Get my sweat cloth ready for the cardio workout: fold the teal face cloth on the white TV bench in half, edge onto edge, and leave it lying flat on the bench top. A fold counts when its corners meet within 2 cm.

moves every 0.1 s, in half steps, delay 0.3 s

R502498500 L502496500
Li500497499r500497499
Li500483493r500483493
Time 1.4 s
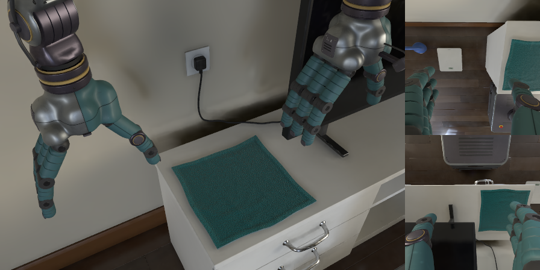C541 R573621408500600500411500455201t500381732i537616735m500616735r463616735e625435404 L438632372500600500589500546202t500620732i537383734m500383734r463383734e492454334

Li500472487r500472487
Li500463478r500463478
hold
Li500480485r500480485
hold
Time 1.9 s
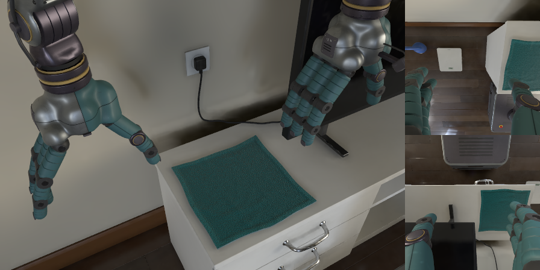C541 R573621408500600500411500455201t500381732i537616735m500616735r463616735e625435404 L438632372500600500589500546202t500620732i537362725m500383734r463362725e492454334

hold
Li500499499r500499499
Ri500504499r500504499
Ri500517493r500517493
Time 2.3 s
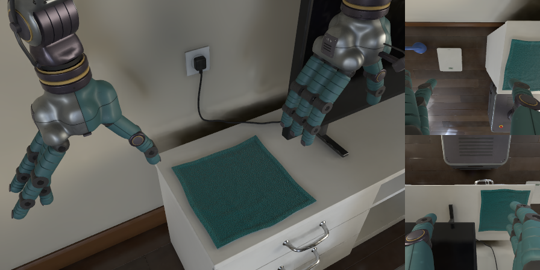C541 R573621408500600500411500455201t500381732i537616735m500616735r463616735e625435404 L438632372500600500589500546202t500620732i537336707m500383734r463336707e492454334

Ri500528487r500528487 Li500498498r500498498
Ri500537478r500537478
Ri500527482r500527482
Ri500519485r500519485
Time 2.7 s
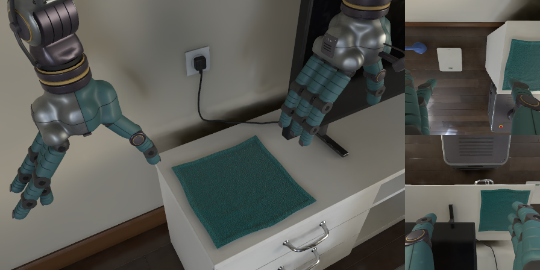C541 R573621408500600500411500455201t500381732i537627731m500616735r463627731e625435404 L438632372500600500589500546202t500619732i537338709m500383734r463338709e492454334

Ri500510491r500510491
Ri500506495r500506495
hold
L504496501
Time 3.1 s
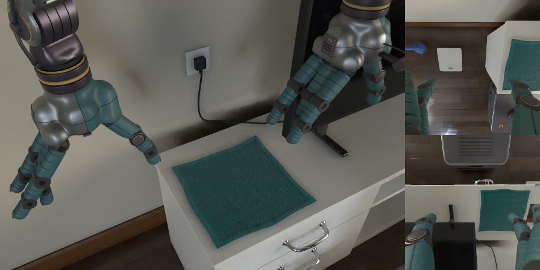C541 R573621408500600500411500455201t500380732i537661709m500616735r463661709e625435404 L438632372500600500589500546202t500619732i537338709m500383734r463338709e492454334

L511502510
L521510524500502500500e502522516
L533522541498504499500e506532525
R504496499 L547530556498504499500e506542531
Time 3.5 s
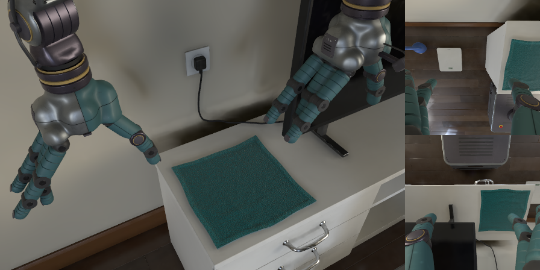C541 R573621408500600500411500455201t500381732i537664706m500616735r463664706e625435404 L438632372500600500589500546202t500619732i537338709m500383734r463338709e492454334

L560538571498504499500e510550539
L572546581498504500500e513558542
L583552590498504500500e518564547
L592556594498504500500e523568548
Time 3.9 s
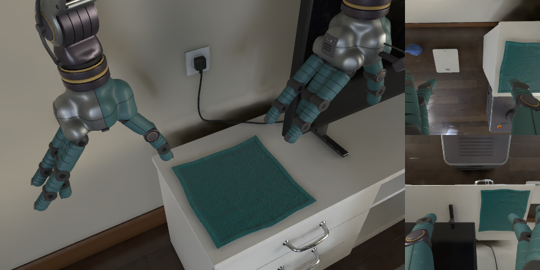C541 R573621408500600500411500455201t500381732i537664706m500616735r463664706e625435404 L445638382502600498590499544202t500619732i537338709m500383734r463338709e493458338

L598556599500504500500e524570545
L603558597502504501500e526574545
L605556595e529572542
L606550593505500503500e530568538
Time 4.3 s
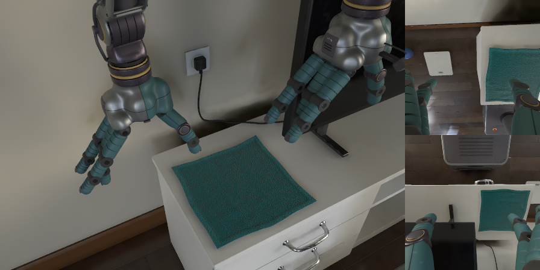C541 R573621408500600500411500454201t500381732i537664706m500616735r463664706e625435404 L462649400502600495591500541202t500619732i537338709m500383734r463338709e497470348

L600546586507498502500e529566534
L594542575e530562529
L584536563506498500500e527556524
L574528553508496500500e520550520
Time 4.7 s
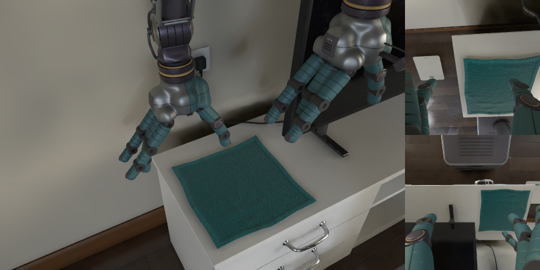C541 R573621408500600500411500455201t500381732i537664706m500616735r463664706e625435404 L483661420501600495591501541202t500619732i537338709m500383734r463338709e503484357

Re500506506 L558522543e516540513
R500498498 L542516528506498500500e510532508
Re504512507 L527508518e505522503
L514502505e497514497
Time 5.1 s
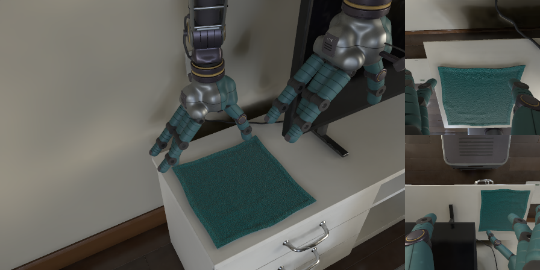C541 R573621408500600500411500454201t500381732i537664706m500616735r463664706e625435404 L499669432501600498590500543202t500619732i537338709m500383734r463338709e510495363

Re497504505
L500496498502500500500
hold
Rt500501500m500499500 Lt500499500i500498498m500501500r500498498
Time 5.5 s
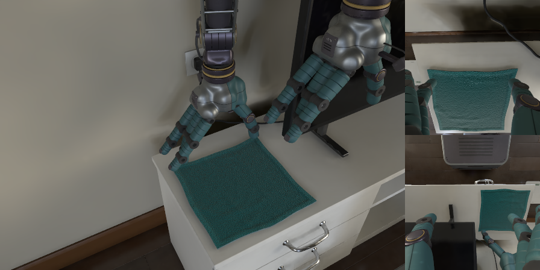C541 R573621408500600500411500455201t500381732i537664706m500616735r463664706e625435404 L504671436500600499590500543202t500619732i537338709m500383735r463338709e512498365

R501500498t500507500m500494500 Lt500493500m500507500
R497502495t500512500m500488500 Lt500488500m500512500
R489510488t500511500m500489500 Lt500489500i500497497m500511500r500497497
R480518485t500509499m500489499 Lt500491500m500511500
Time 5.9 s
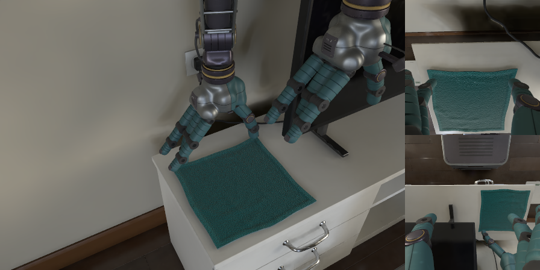C541 R573621408500600499411500455201t500381732i537664706m500616735r463664706e625435404 L504671436500600500590500543202t500619732i537339709m500384735r463339709e512498364

R469528477t500507499m500489499 Lt500493500m500511500
R462534471t500506500m500489500 Lt500494500m500511500
R452542467t500507500m500488500 Lt500494499m500511499
R447548462502502501500t500507500m500487500 Lt500493499m500511500
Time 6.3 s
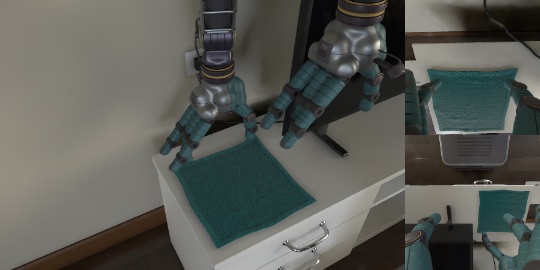C541 R570625406500600499411500455177t500395732i537664706m500600735r463664706e621437404 L504671436500600500590500543178t500605733i537340710m500399735r463340710e512498364

R444554459t500508500m500488500 Lt500492499m500512500
R443554457t500508500m500488500 Lt500492500m500513500
R444556459t500509500m500488500 Lt500491500m500512500
R444556461t500509500m500488500 Lt500491500m500512500
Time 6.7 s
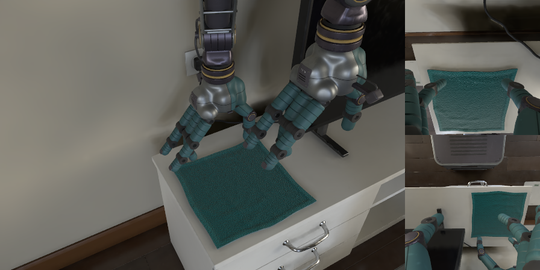C541 R560634399501600499410501456153t500403732i537664706m500585734r463664706e609445401 L504671436500600500590500543156t500597732i537340711m500413734r463340711e512498364

R447558462t500510500m500488500 Lt500491500m500512500
R447558462501500504500t500510500m500488500 Lt500491500m500512500
R447560464t500510500m500488500 Lt500490500m500512500
R450560465501502504500t500510500m500488500 Lt500489500m500512500
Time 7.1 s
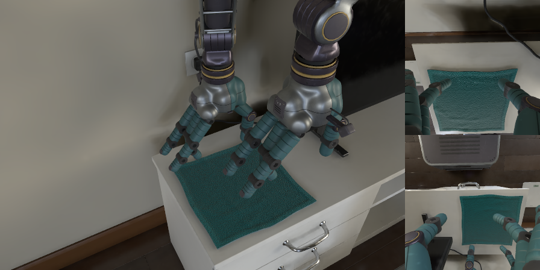C541 R548647391502600500410501456130t500412732i537664706m500571734r463664706e594456395 L504671436500600500590499543131t500588732i537340711m500428734r463340711e512498364

R457560468t500510500m500488500 Lt500489500m500512500
R462556473t500510500m500488500 Lt500490500m500512500
R472548480t500510500m500488500e476556488 Lt500491500m500512500
R482538486t500511500m500490500e483546492 Lt500488500m500511500
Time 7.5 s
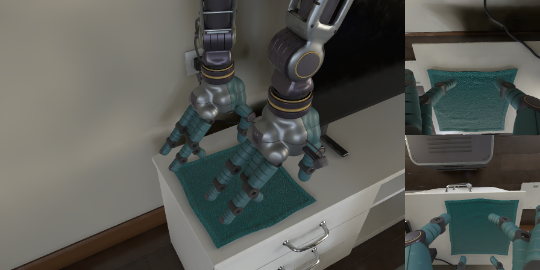C541 R537660383502600500410502457104t500423732i537664706m500556734r463664706e583469390 L504671436500600500590499543106t500577732i537340711m500443734r463340711e512498364

R492526492t500511500m500495500e491532496 Lt500488500m500505500
R497516497t500512500m500497500 Lt500488500m500504500
R500506500t500512500 Lt500488500
Rt500512499 Lt500488500
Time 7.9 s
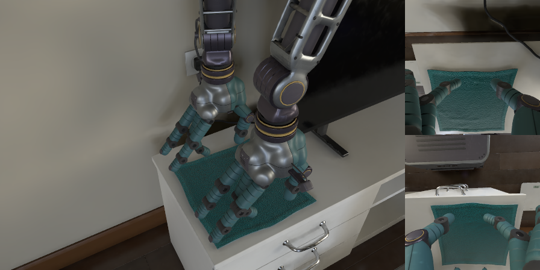C541 R532671379502600500410501457077t500437732i537664706m500542734r463664706e577482387 L504671436500600500590500543078t500563732i537340711m500457735r463340711e512498364

Rt500513499 Lt500488500
Rt500504499i500498502m500493499r500498502 Lt500496499m500506499
Ri500500501m500499500r500500501 Lt500499500m500501500
Rt500503500m500501500 Lt500496500m500499500
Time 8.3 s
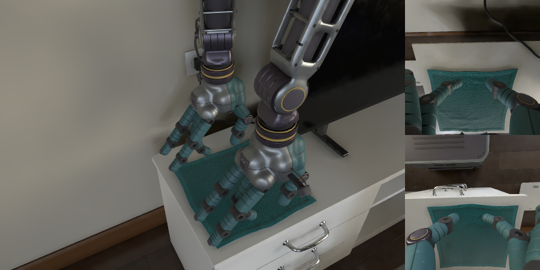C541 R531672379500600500410500457064t500449732i537664706m500541734r463664706e576483386 L504671436500600500590500543064t500551732i537340711m500459734r463340711e512498364

Rt500508499i500498501m500492498r500498501 Lt500490498i500498498m500511497r500498498
R502494500t500501500i500501499m500502500r500501499 L504492499t500498500i500496496m500498500r500496496
Rt500501500i500503497m500499500 Lt500499500i500494494r500494494
Rt500500501i500504496m500506501 Li500494494r500494494
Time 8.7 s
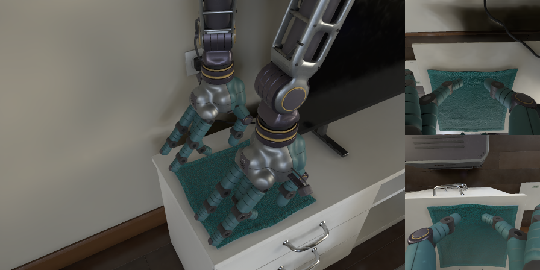C541 R531672379500600500410500457055t500455731i537661710m500538734r463661710e576482386 L504671436501600500590500543054t500545732i537341711m500462734r463340711e512498364

Ri500506494r500505495 Li500494494m500497501r500494494
Ri500506494 Li500494494r500494494
R504498499i500504496r500504496 L502498500
R504504499i500504496r500506495 L504506501500498500500i500494494
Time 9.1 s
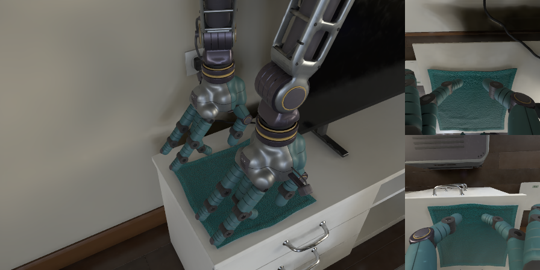C541 R531672379500600500410500457055t500456732i537658712m500539734r463661709e576482386 L504671436500600500590500543056t500544732i537341711m500460734r463341711e512497364

R504512499500498500500i500504496 L504514501
R502520500500496500500i500504496r500504497 L505522503500498500500
R502522500i500504496 L503524503500498502500
R504520499i500508493r500498501 L504522501i500494494
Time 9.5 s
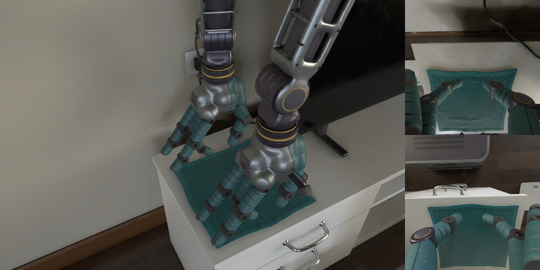C541 R532673379500600500410500457056t500456732i537657713m500541734r463663708e576482386 L504672436501600500590499544056t500544732i537342712m500459735r463341712e512498364

R504516499r500502498 L504518499
R502512500r500505495 L502512500
R502510500i500506494r500506494 L502510500i500493494
R502508500i500504496r500506495 L502508500i500493494
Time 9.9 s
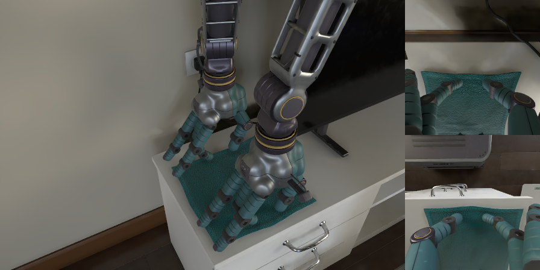C541 R532677379501600500411501455056t500456732i537657713m500541734r463660711e576487386 L505677437500600499589500545056t500544732i537342712m500459735r463341712e514504365

R502504500i500504496m500501501r500504496
Ri500506495 L502506500t500500501
Rr500505495
Ri500504496m500501502
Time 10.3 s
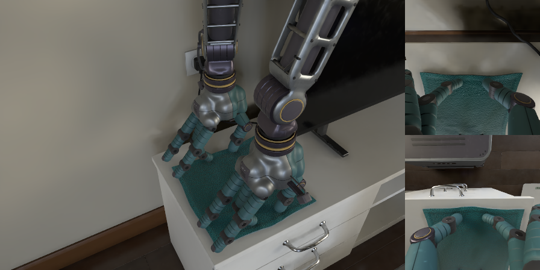C541 R532678379501600500411501455056t500456732i537660710m500540734r463661710e575488386 L505678437500600500589500545056t500543731i537337708m500459734r463341712e514505366

Rt500501500i500500499 L501506498500498500500
Rt500504500i500499501m500498501r500504496 Lt500497501m500502501r500495495
R504502499t500505500m500495500 L501504498t500495500m500504500
L503502497
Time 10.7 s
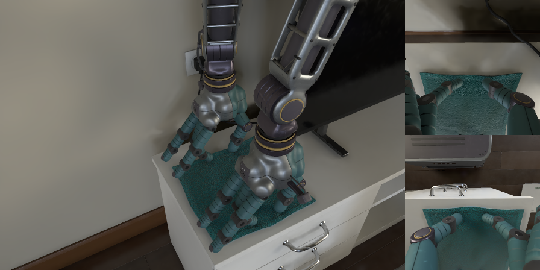C541 R532678379501600500411501455055t500456732i537665706m500540734r463660710e575488386 L505678437500600500589500545055t500543732i537336707m500459734r463341712e514505366

Rt500505500m500495500 L503502497t500494500m500505500
Rt500505500m500495500 Lt500495500r500493494
Lt500495500m500504500
Rt500505500m500496500 Lt500495500m500504500
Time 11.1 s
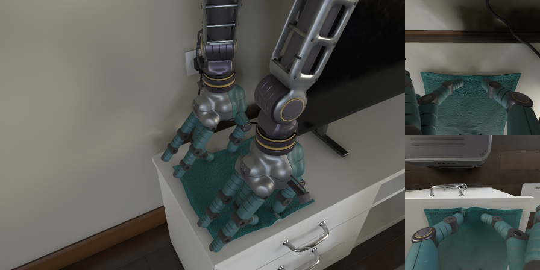C541 R532678380500600500411500455046t500460732i537664707m500535734r463659712e575488386 L505678437501600500589499545048t500539732i537336707m500463734r463343713e514505365

Rt500505500m500496500 L501500496t500495500m500504500
R503500497 Lt500495500m500504500
Rt500504500m500496500 L501502498t500495500m500504500
R501502498t500504500 Lt500495500m500504500
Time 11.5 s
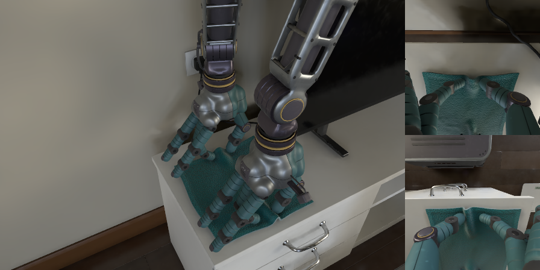C541 R532678380500600500411501455038t500465732i537664707m500531734r463659712e575488386 L505678437501600500589499545040t500534732i537336707m500467734r463336707e514505365

Rt500504500m500496500 Lt500495500
Rt500504501m500497501 Lt500496500m500504500
Rt500504501m500497501 Lt500496500
R503502497t500504500m500496500 Lt500496500m500503500
